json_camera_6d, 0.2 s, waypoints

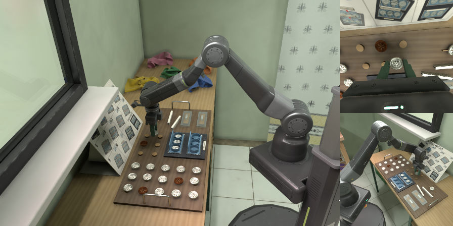R -78 90 1494, 4 84 54, 16 -54 83, 38. Base. Camera 938, -5 -84 -53
{"arm": {"position": [-0.078, 0.090, 1.494], "rotation": [-0.986, -0.052, 0.157, 0.160, -0.538, 0.828], "gripper": 0.038}, "base": [0.000, 0.000, 0.000]}

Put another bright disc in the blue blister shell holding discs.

{"arm": {"position": [-0.037, 0.094, 1.458], "rotation": [-0.986, -0.049, 0.158, 0.160, -0.537, 0.828], "gripper": 0.035}, "base": [0.000, 0.000, 0.000]}
